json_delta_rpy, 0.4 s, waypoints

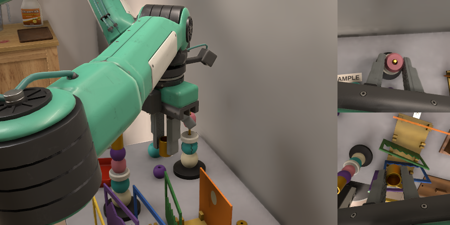R 529 -254 198, -1 0 -100, 49 -87 0, 23. L 637 -64 138, 57 -10 -82, -18 -98 0, 28. Camera 344 -905 590, 25 86 -44, 96 -29 -2

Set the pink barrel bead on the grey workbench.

{"right": {"position": {"x": -0.3, "y": 0.0, "z": 0.5}, "grip": 0.00}, "left": {"position": {"x": 9.8, "y": 11.0, "z": 52.3}, "rotation": {"roll": -0.1, "pitch": 0.0, "yaw": 0.0}, "grip": 0.20}}
